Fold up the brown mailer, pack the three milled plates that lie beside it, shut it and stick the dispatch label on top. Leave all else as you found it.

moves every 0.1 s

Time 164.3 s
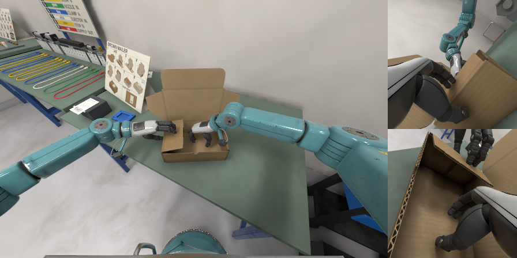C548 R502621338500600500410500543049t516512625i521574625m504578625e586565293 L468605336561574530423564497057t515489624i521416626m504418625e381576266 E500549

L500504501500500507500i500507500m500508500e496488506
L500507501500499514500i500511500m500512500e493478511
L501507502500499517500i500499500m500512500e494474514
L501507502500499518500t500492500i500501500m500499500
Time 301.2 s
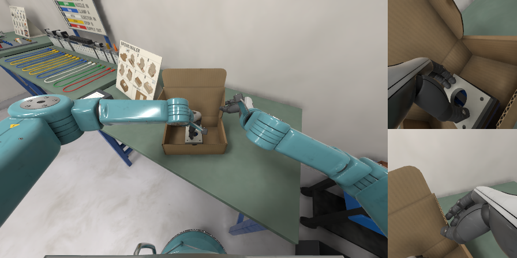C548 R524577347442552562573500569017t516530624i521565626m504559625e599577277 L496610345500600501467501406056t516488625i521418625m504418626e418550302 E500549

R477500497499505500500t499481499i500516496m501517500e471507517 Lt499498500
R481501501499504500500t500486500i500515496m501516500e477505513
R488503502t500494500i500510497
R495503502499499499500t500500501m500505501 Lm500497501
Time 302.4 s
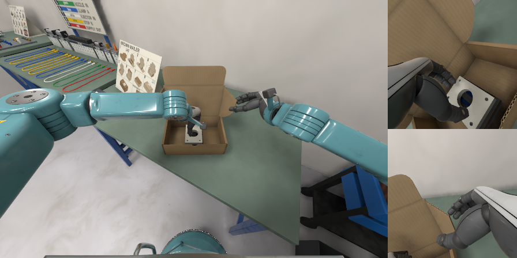C548 R537573346430554547556500583045t515516625i521576626m504577626e615567267 L495601342501600500467501406056t514488625i521418625m504415626e415547302 E500549

R522474496498490493500 L488461478498498495500
R514477507497487490500 L482464471497498493500
R509478513496486489500 L474467471497497490500
R507479513496485489500 L467470474496496488500
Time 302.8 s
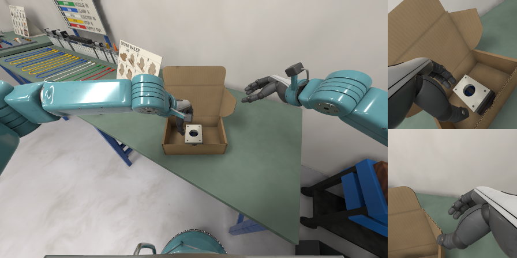C548 R543563348431566531539497592046t515516625i521577625m504577626e620555264 L487586331514599497471501404056t515488625i521418625m504417626e403540297 E500549

R505480514496485489500 L461477482495496485500
R504480514496485489500 L456485492495495483500e445502459
R501480515496486489500 L454491498495494482500e448504453
R496478515496486488500 L454493499495494482500e455505450
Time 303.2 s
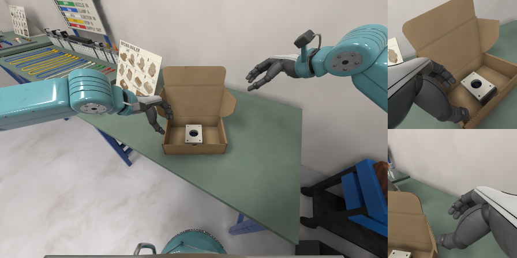C548 R544555353438577513518498598046t515516625i521577625m504577626e617548272 L469579327538592493479501402056t515488625i521418625m504417626e380541281 E500549

R488477516496487487500 L455493501496495483500e462504450
R479475517497489485500 L457495504496495483500e470502453
R468475517498492484500 L463497512496494482500
R459474517499495484500 L469499520497494482500
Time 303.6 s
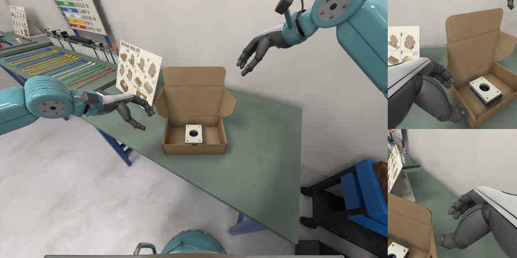C548 R534545360455589501503501600046t515516625i521577625m504577626e603539288 L453577331561579492487500401056t515488625i521418625m504417626e367542262 E500549

R455476517499496484500 L478502531498494483500
R455478516499497485500 L485505540498494483500
R458490511500498488500 L491507544498494483500
R462502505500499492500 L493508545499494484500
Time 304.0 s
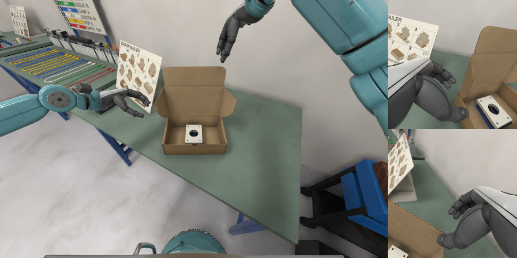C548 R517538365474596498499502600046t515516625i521577625m504577626e581527299 L448578348579561496495500400056t515488625i521418625m504417626e369547263 E500549

R466510502501500494500e473493507 L495508545499494484500
R469512500501500495500 L495508542499495485500
R481508500 L497505526499496491500
R493503500 L499502509500498497500
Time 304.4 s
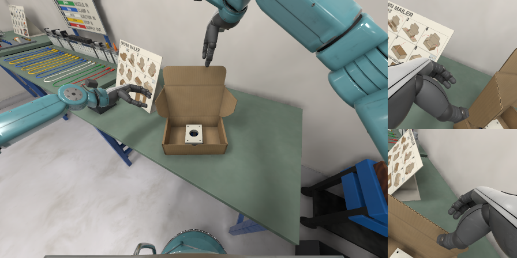C548 R506542365479598498499502600046t515516625i521577625m504577626e571524301 L446580362588547500501498400056t515488625i521418625m504417626e375555271 E500549

hold
L501500499
hold
hold
R500500499
